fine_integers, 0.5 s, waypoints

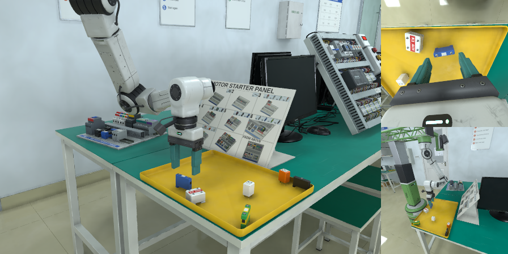R 462 -249 72, 0 0 -100, -18 98 0, 67. Base. Camera -68 -880 418, 63 73 -26, 75 -66 0
46231,-24860,7234,-2769,31275,-54,6681,0,0,0

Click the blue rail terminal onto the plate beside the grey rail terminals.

46224,-24824,3801,-2906,31264,-54,6681,-1,5,0
